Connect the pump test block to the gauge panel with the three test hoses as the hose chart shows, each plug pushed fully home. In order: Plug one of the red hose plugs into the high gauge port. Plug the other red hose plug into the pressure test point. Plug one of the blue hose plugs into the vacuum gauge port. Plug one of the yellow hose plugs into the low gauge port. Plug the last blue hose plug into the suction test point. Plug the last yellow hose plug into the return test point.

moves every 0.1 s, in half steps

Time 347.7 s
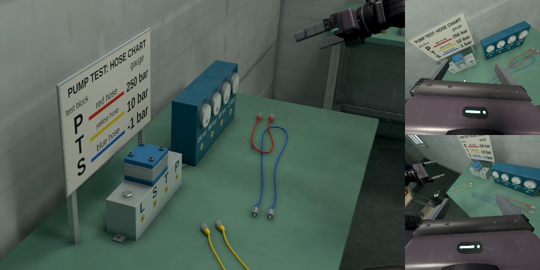C528 R612598659433550445460538583110e684610748 L565610572423550540560536571110e660610494

R504498501 L502498500
B503500494
B510500479
R500500502 L502500502 B518499462
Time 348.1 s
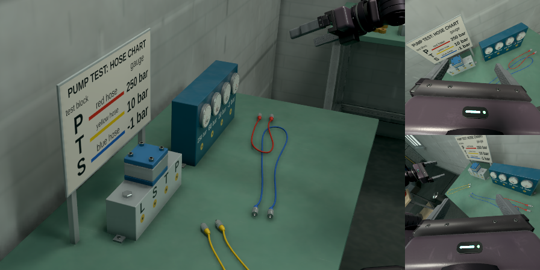C528 R612598663430550448464538585110e686610749 L562609577425549543563536568110e655610495

B523499453
B522499456
B516500469
B507500486
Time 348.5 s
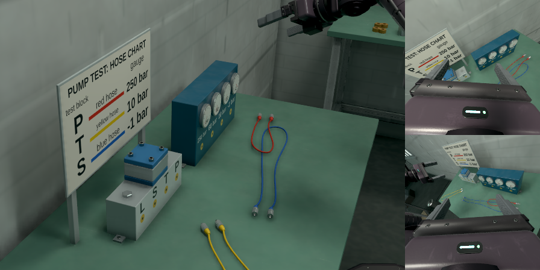C528 R608599677425550456474539588110e694610753 L548610598431551551571536560110e632610505

hold
hold
hold
hold
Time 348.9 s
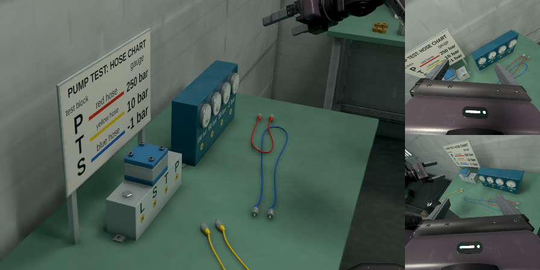C528 R611598675425550456473538589110e695610753 L551609596430549551570536561110e632610505

hold
hold
hold
hold
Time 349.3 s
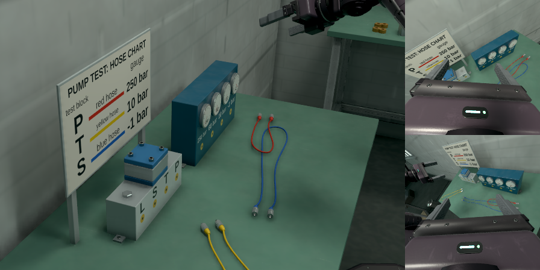C528 R610598676425550456474538589110e695610753 L550610597430550551571536561110e632610505

hold
L502510512500502498460e482502500
L501524524501504496460e459520507
L502528529501506496460e442542514
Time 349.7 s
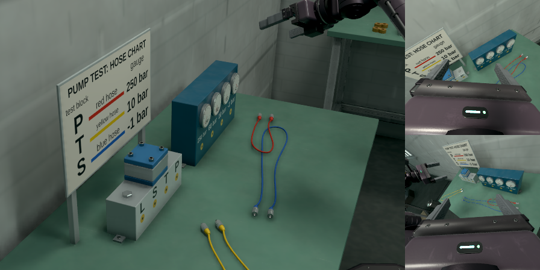C528 R610598676425550456474538589110e695610753 L550613600432551553573535559103e628612505

L504524527499506496500e435544518
L505520523498506498460e445538519
L505522521498504498460e453530520
L505520523499504496467e459522517
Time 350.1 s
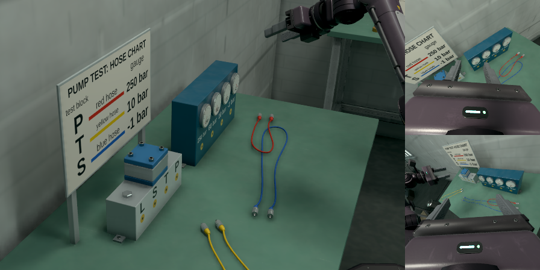C528 R610598676425550456474538589110e695610753 L550618605436553555576533556046e616621509

L505522525499506496500e468512516
L504526529499506496500e477510509
L506546547499510494500e479496509
L509568570497514490500e475476505
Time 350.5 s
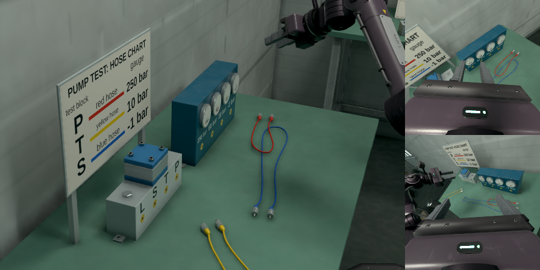C528 R610598676425550456474538589110e695610753 L551627615442557559581531550034e610623512

L510578578498516488500
L509578580498518488500
L509578580495518489500
L510578578495518489500
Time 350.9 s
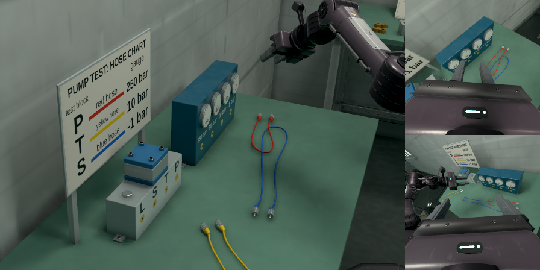C528 R610598676425550456474538589110e695610753 L552645632456564563589524538034e602611515

L510578578495518489500
L509578580495520489500
L509578580495520489500e428464571
L509578580495518489500e429478581
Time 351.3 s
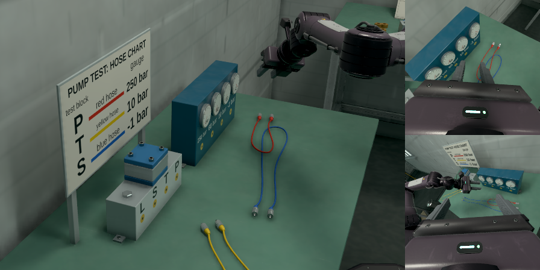C528 R610598676425550456474538589110e695610753 L553663649470570565595518525034e587600529

L511578580495518489500e431488592
L511578580493520489500
L511576580493520491500
L512576578493520491500
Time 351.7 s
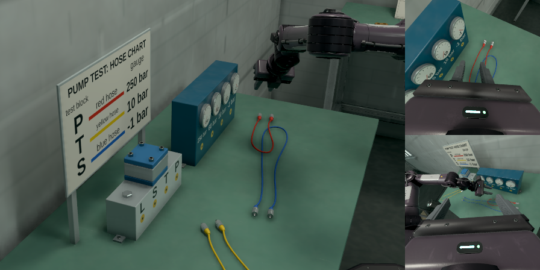C528 R610598676425550456474538589110e695610753 L555680667485575564599512510034e573599550

L510576578493520491500
L510576578493520491500
L510576578493520491500e479528612
L510574578493518491500e489534616
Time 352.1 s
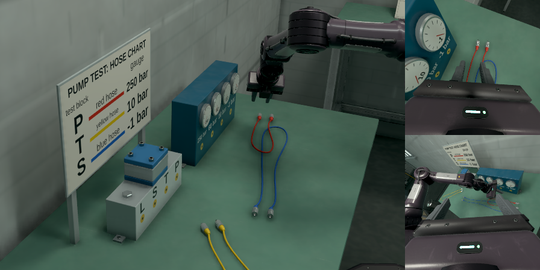C528 R610598676425550456474538589110e695610753 L556698683499580560600505494034e566604573

L511568570493518493500
L510558560493516493500
L508542543495510495500
L506526527498506498500
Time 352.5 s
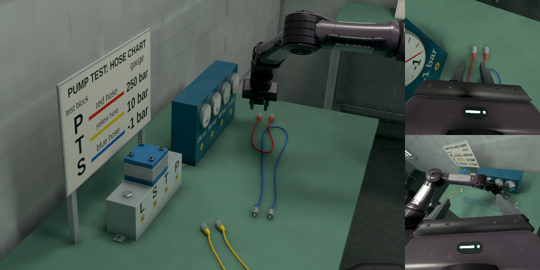C528 R610598676425550456474538589110e695610753 L557710695509583555599500484034e567611592

L505512511500504498500
L502502502500502500500
hold
hold
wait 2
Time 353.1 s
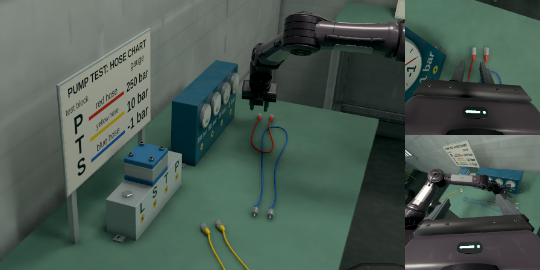C528 R610598676425550456474538589110e695610753 L557711697509583555598500483034e567613595

hold
L503496494
hold
hold
hold
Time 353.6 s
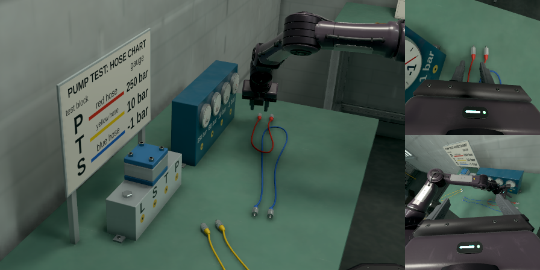C528 R610598676425550456474538589110e695610753 L558710696509583555599500483034e567612595

L504512513500496500492
L510526530500494500500
L513540542500494500500
L512546544500492500500
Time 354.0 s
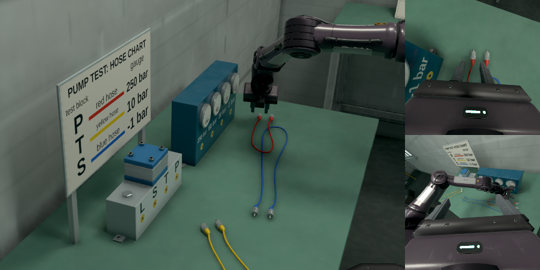C528 R610598676425550456474538589110e695610753 L559716702508583555599500486034e569617601

L510542532
L506530517
L501514504
hold
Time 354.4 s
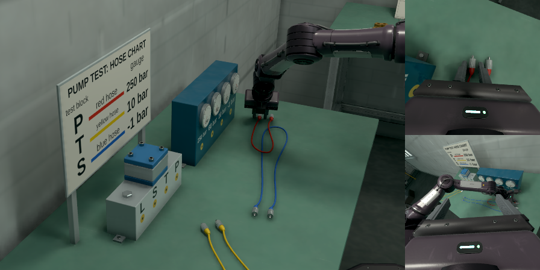C528 R610598676425550456474538589110e695610753 L560723707507583555599500488026e572623607

hold
L500498498500500500474
hold
hold
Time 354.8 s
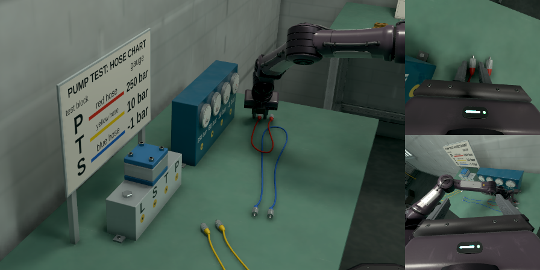C528 R610598676425550456474538589110e695610753 L560723707507583555599500488026e572623607

L503498496
hold
hold
hold
hold
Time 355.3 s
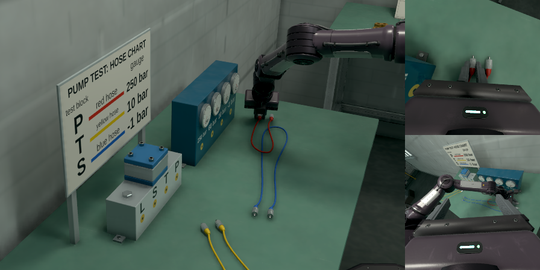C528 R610598676425550456474538589110e695610753 L560723707507583555599500488015e572623607

L504478497
L507456493
L507436479500494500500
L505428460500486500500
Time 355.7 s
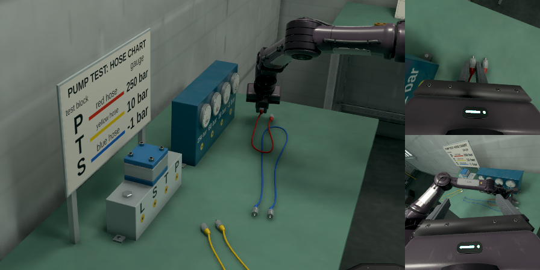C528 R610598676425550456473538588110e695610753 L561715705505583555600500490015e570617603

L498446439500476500500
L488474424500468500500
L481492417500464500500
L479498416500464500500e493492432
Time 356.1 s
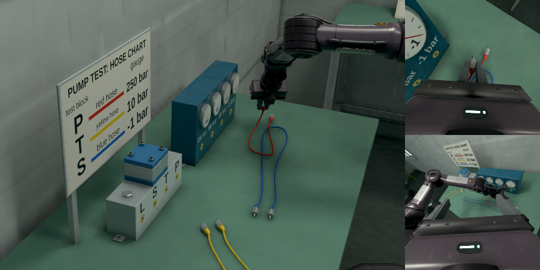C528 R610598676425550456473538589110e695610753 L560708692495583555600500509015e566612586

L479500418500464500500
L476500420500464500500
L474500420500464500500
L470500419500464500500
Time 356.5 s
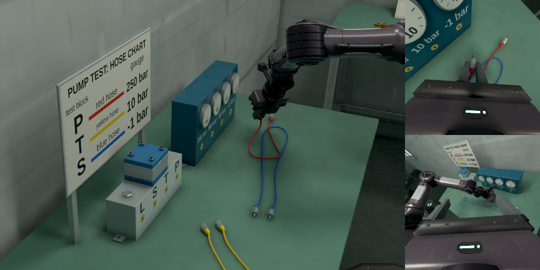C528 R610598676425550456473538589110e695610753 L553708673478583551592500540015e566611571

L468500419500464500500
L466500421500464500500
L464500425500464500500e510498457
L462498424500464500500e511494461
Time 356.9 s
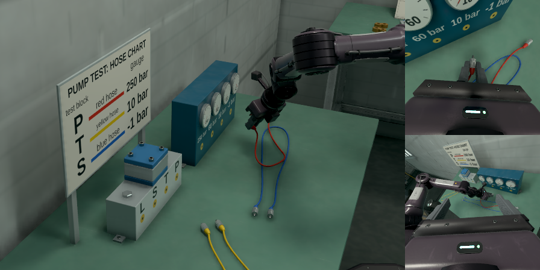C528 R610598676425550456473538589110e695610753 L546708655465583543577500564015e569612559

L462498422500464500500
L464500423498464500500
L462500424498464502500
L462500424500464502500
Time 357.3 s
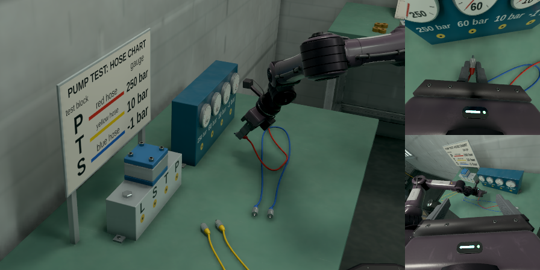C528 R610598676425550456474538589110e695610753 L537708638454583532557500582015e572611550

L461504426500466500500
L460512436500470500500e504500486
L463522463500480500500
L467528492500492500500
